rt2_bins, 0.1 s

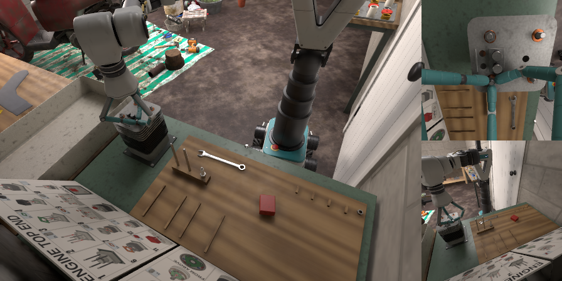R 535 -466 149, 0 0 -100, -74 67 0, 9, tips 0 -11 166, 11 6 167, -8 5 166. Base. Camera 905 -74 662, -57 -25 -78, -32 94 -7

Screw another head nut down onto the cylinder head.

0 128 128 128 128 128 90 255 128 129 129 127 127 128 130 127 128 128 128 128
